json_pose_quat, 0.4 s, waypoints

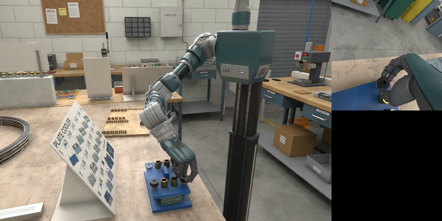R 530 96 91, 2 1 -100, -23 97 1, 21, tips 15 31 124, 24 68 125, 6 67 125, -9 40 59, -21 40 53. Base. Camera 1042 529 545, -67 -67 -32, -71 71 0
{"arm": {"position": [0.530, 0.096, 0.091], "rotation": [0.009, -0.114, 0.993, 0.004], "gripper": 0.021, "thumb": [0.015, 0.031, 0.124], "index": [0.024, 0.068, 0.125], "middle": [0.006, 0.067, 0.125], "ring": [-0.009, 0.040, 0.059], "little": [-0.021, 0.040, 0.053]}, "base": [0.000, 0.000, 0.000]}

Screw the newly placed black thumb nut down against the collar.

{"arm": {"position": [0.528, 0.095, 0.092], "rotation": [0.007, 0.276, 0.961, 0.004], "gripper": 0.007, "thumb": [0.017, 0.052, 0.116], "index": [0.023, 0.058, 0.122], "middle": [0.006, 0.055, 0.120], "ring": [-0.010, 0.041, 0.057], "little": [-0.021, 0.041, 0.051]}}
